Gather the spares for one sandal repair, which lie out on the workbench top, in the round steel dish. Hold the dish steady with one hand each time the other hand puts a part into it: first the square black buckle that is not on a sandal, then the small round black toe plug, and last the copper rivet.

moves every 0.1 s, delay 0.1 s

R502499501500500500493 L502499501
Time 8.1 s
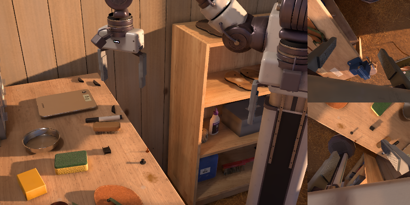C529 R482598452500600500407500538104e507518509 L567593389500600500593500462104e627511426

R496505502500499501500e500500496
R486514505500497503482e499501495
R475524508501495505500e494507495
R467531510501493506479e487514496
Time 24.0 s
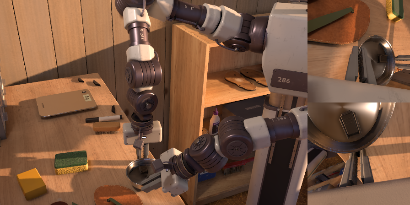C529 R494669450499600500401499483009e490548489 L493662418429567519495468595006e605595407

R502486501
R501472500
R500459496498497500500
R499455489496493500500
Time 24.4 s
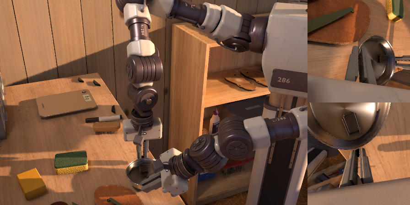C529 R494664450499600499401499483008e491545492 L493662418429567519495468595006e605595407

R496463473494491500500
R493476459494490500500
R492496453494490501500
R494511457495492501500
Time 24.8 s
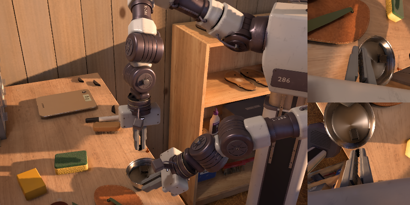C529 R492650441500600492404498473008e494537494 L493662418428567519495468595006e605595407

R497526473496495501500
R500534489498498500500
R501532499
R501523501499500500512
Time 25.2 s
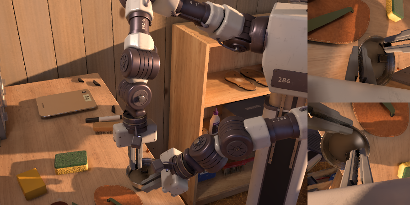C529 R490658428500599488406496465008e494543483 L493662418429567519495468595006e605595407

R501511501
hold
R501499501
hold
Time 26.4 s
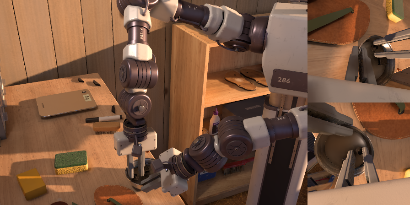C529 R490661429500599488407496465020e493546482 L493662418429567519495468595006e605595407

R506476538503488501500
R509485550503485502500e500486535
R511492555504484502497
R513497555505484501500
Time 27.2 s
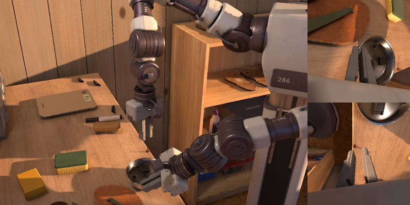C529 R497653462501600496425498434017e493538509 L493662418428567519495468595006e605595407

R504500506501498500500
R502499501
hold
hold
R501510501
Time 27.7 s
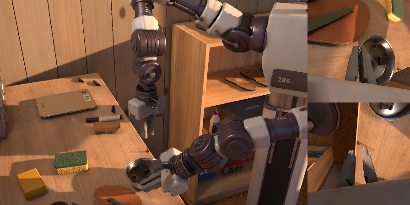C529 R498654465501600497427499432017e493538511 L493662418428567519495468595006e605595407

R501521500
R501528500
R501528499
R501523499500500501500
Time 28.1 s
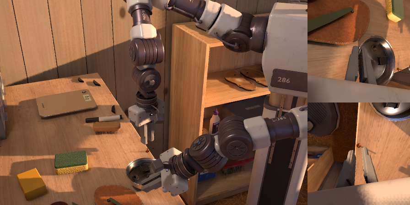C529 R498661465501600497427499432017e491543508 L493662418428567519495468595006e605595407

R502517500500501501483
R501509500
R501504501500500500500
R501500500
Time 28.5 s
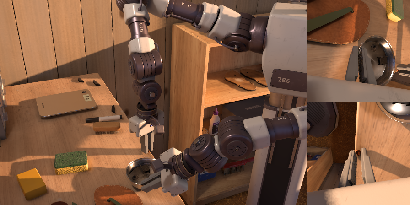C529 R498669464501600498426499432008e489549504 L493662418429567519495468595006e605595407

hold
hold
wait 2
R502500500
hold
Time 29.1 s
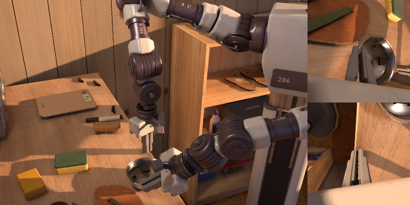C529 R498669464501600498427499432003e488549504 L493662418428567519495468595006e605595407

hold
hold
R501484500499499500500
R502470496498498499500
R505467478495495497500
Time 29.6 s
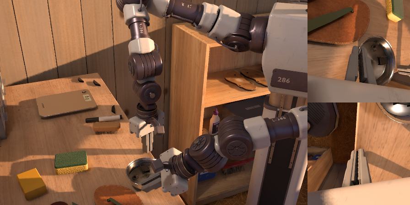C529 R498668464501600497427499432003e489548504 L493662418429567519495468595006e605595407

R508475459492491495500
R510483444490489494500e502496479
R510490442489490494500e501500474
R510502450491492496500e499507471
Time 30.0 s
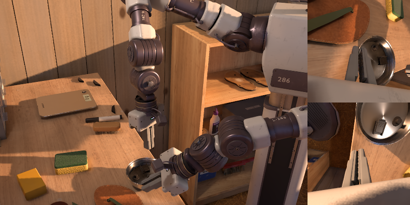C529 R500657450507599488434496425003e491542503 L493662418428567519495468595006e605595407

R508513463493494498500e497514473
R506520479496497499500e497517477
R504520491498499499510
R502513499
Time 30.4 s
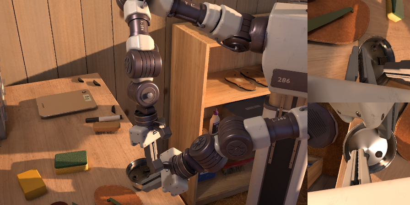C529 R503661434513597480441492420003e491546492 L493662418429567519495468595006e605595407

hold
hold
hold
hold
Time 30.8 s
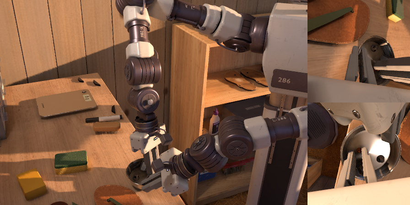C529 R503664433514597480441491420016e490548491 L493662418429567519495468595006e605595407

hold
hold
hold
R501491502
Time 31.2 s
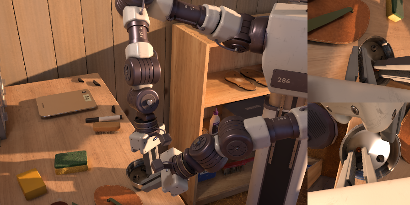C529 R503664433513597480441491420016e490548491 L493662418429567519495468595006e605595407

R500483503500500501500
R499476504498500503500
R499475507496500506504 L502499501499500501518
R502478513494500508500
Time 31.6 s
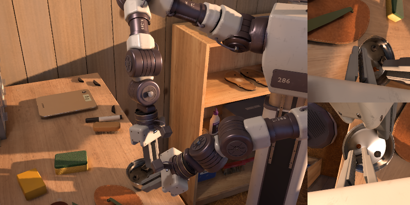C529 R503658434511597478441488420016e491545494 L493662418429567519495468595006e605595407

R505484519494500510507
R507491521494500509500 L501498500500500500500
R508495519495500508500 L503497500
R507498515496500507500 L512489497
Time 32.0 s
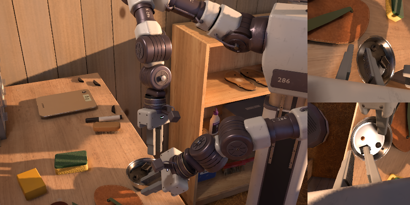C529 R504652441499595470443474422024e491543507 L493662418428567519495469595024e606595407

R505498510497500505500 L522478493
R504498505 L529467484
R503499502500500501500 L531461477500500500518
L530461470
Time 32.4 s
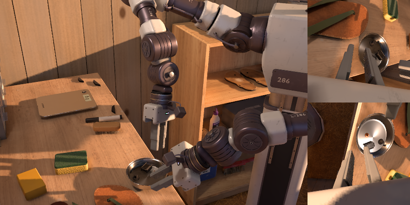C529 R506652445494594466445468423024e491544512 L501653414428567518495469595024e613591399

L528466468501501500535
L524476471
L518484478
L511492489500500500500
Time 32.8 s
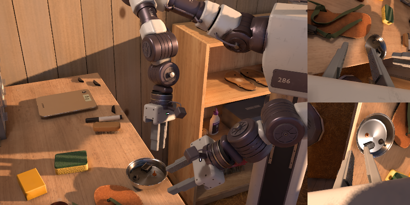C529 R506652445493594466445469423024e491544512 L512641402428567519496468595052e624582390

hold
hold
hold
R506503495500505500500
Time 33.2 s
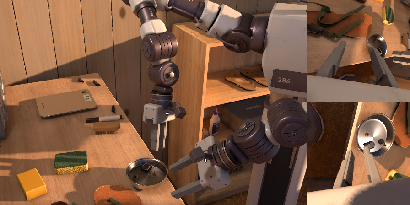C529 R506652445494594466445469423024e491544512 L513640400428567519495468595060e627581388

R510508490500509500500
R509517488500511500500
R504523488500510500500
R500524491500507500500
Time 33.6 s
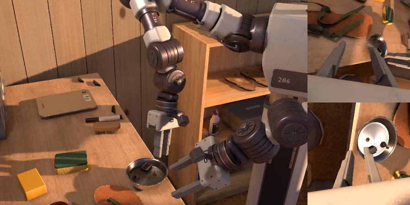C529 R508657441490594468436469429024e491543501 L513640400428567519495468595060e627581388

R498519494500503500476
R499511498
R500505499
hold
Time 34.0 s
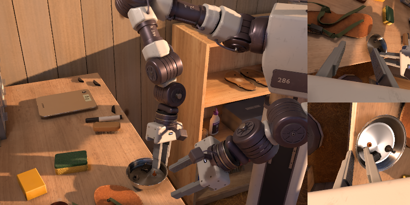C529 R507664438488594469433469432024e490548492 L513640400428567519495468595060e627580388

hold
hold
hold
hold
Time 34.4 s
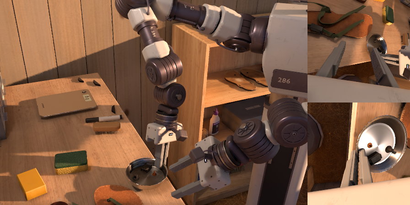C529 R507665438488594468433469432006e490549492 L513640400428567519495468595060e627580388

hold
hold
hold
hold
R498486502500502500500
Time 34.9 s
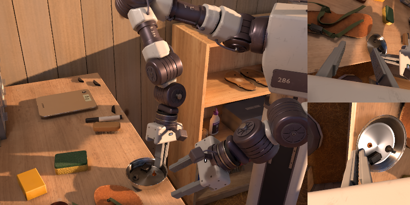C529 R507664438488594468433468433005e490549492 L513640400428567519495468595060e627581388

R492473504500505500500
R476466508499510500500
R461470515500514501500
R450475518500517501500
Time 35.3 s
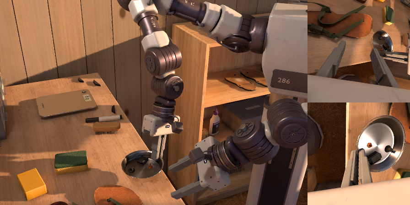C529 R503657440487594469429469437005e491543499 L513640400428567519495468595060e627581388

R447479519500517501500
R446483519499517501500e502500527
R446486519499517501500
R446490519500518501500
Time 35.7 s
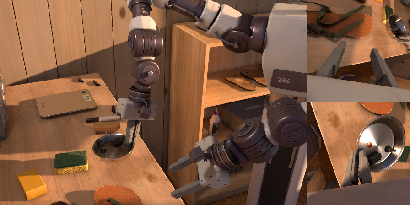C529 R482649447480594473416470455005e492542514 L513640400428567519495468595060e627581388

R446495520500517502500
R445499521500517502500
R446502520500517502500
R447506520500517501500
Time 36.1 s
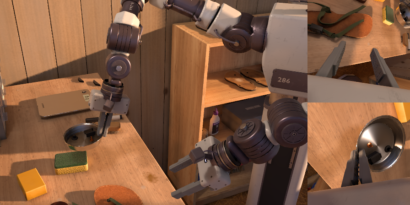C529 R459647455474594479408470476005e491544519 L513640400428567519495468595060e627580388

R448510520500517501500
R449514520500517502500 L502499500
R451516519500517502500
R458520516499515502500
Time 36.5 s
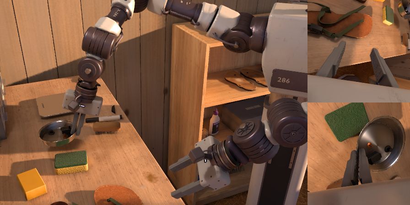C529 R438652462470595486405470499005e489550516 L513640400428567519495468595060e627580388

R466523513499512502500
R480522509500507502500
R493518504
R501510500
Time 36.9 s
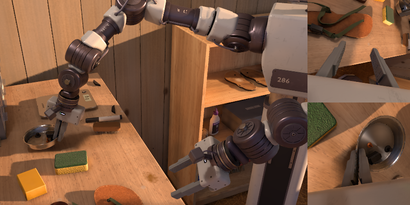C529 R423661468468594491406470515005e486558510 L513640400428567519495468595060e627580388

hold
hold
R502499501
hold
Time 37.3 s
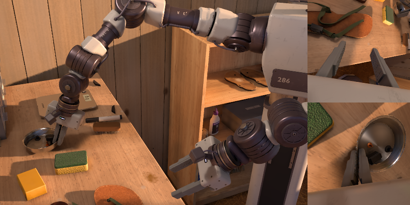C529 R423664468466594491407468516005e485560509 L513640400428567519495468595060e627580388

R502500501500500499518
hold
hold
hold
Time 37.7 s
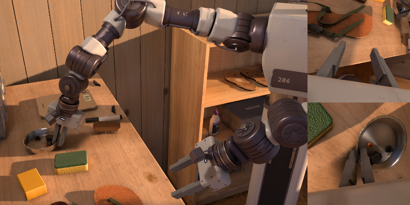C529 R423665468467594491406469516014e485560508 L513640400428567519495468595060e627580388

hold
hold
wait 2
R504490501
R509476503e504486509
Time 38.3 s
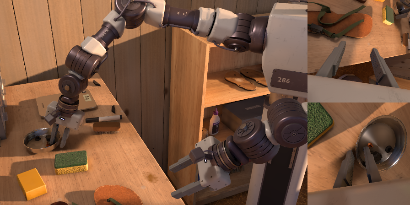C529 R423665468467594491406469515024e485560508 L513640400428567519495468595060e627580388

R519463502e507477515
R531457499e509473517
R540457495500500500518e510473516
R545462493e510474512
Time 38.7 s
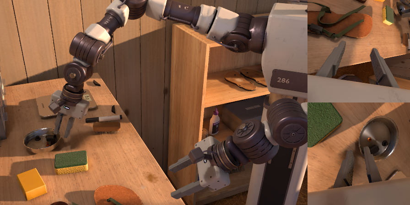C529 R429653468467594491406469515024e488552515 L513640400428567519495468595060e627581388

R543472493501500500536
R536481494
R525491497
R513496499
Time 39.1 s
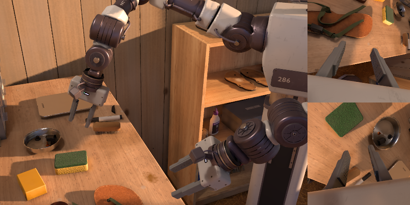C529 R445641465466594491406468515047e492543520 L513640400428567519495468595060e627580388

hold
hold
hold
hold
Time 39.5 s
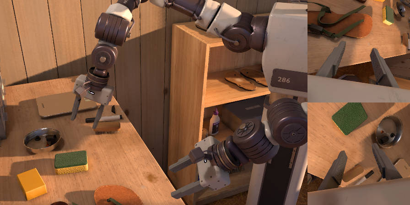C529 R448640464467594491406468515060e492542520 L513640400428567519495468595060e627580388

hold
hold
hold
hold
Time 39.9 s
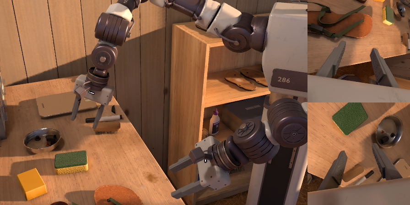C529 R448640464467594491406469515060e492542520 L513640400428567519495468595060e627580388

hold
hold
hold
hold
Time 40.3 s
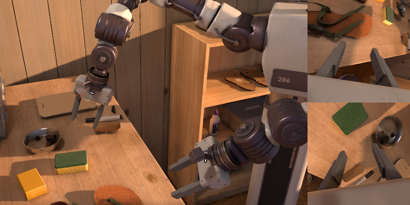C529 R448640464467594491406469515060e492542520 L513640400428567519495468595060e627580388

done
